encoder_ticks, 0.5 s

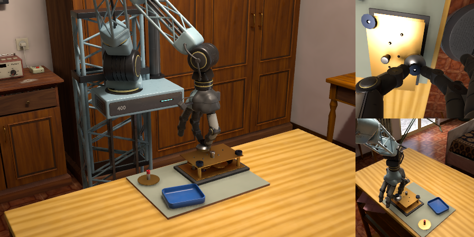R joints 37 31 55 119 -34 47 -149, 605 77 106, 0 2 -100, -99 -12 0, 19, tips 0 -22 176, 30 94 176, 0 20 178, -30 94 176. Torso joints 469. Camera 1799 -636 699, -83 43 -35, 46 89 -1
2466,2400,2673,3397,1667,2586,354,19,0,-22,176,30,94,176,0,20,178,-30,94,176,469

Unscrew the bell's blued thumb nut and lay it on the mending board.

2387,2356,2564,3397,1749,2555,710,26,0,-26,176,30,98,174,0,23,178,-30,98,174,469
